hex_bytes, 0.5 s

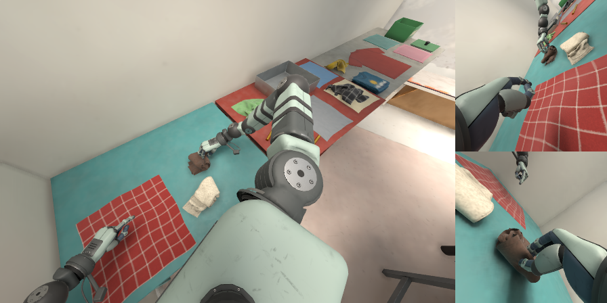R -112 649 374, -39 91 -13, -85 -42 -32, 8, tips 12 26 104, 17 47 106, 3 47 105, -11 42 103. L -354 592 39, 7 94 33, -21 33 -92, 0, tips 27 -66 79, 24 -92 102, 5 -34 53, -8 -32 49. Base. Head -52 58. Camera 1490, 0 85 53, 100 0 0

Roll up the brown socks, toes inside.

82F8DA7AEB2E85072CFFF800800800800800800800800800800800800800800800800800800FFF800800800800800800800800800800800800800800800800800
